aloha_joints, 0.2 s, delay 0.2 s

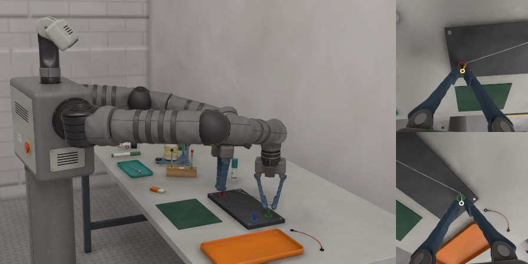R joints 97 48 -112 75 -107 86 -47, 626 -381 909, 5 0 -100, 74 -67 4, 11. L joints 88 -19 -105 33 -106 100 0, 588 -146 902, -7 0 -100, -35 -94 2, 11. Camera -436 -1608 1585, 51 82 -26, 85 -53 3
[1.543, -0.335, -1.838, 0.575, -1.850, 1.749, -0.004, 0.09, 1.696, 0.830, -1.955, 1.311, -1.872, 1.505, -0.824, 0.09]

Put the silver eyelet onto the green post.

[1.532, -0.342, -1.841, 0.556, -1.848, 1.751, -0.007, 0.00, 1.696, 0.830, -1.955, 1.311, -1.872, 1.505, -0.823, 0.00]
